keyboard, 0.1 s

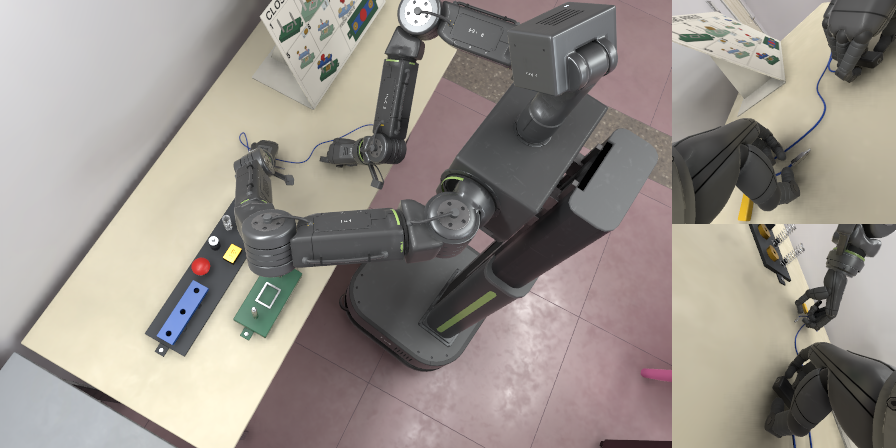R 110 1292 647, 2 95 30, -100 0 9, 17, tips 14 19 91, 14 60 91, 6 37 62, -8 34 55, -18 33 50. L -63 1288 629, 0 100 0, -15 0 -99, 4, tips 15 -26 89, 16 -50 90, 5 -37 61, -9 -34 55, -18 -33 50. Base. Camera 1292, 7 94 35, 100 -8 0

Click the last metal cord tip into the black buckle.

L> x2 thumb 0 -1 1 index -1 -1 1
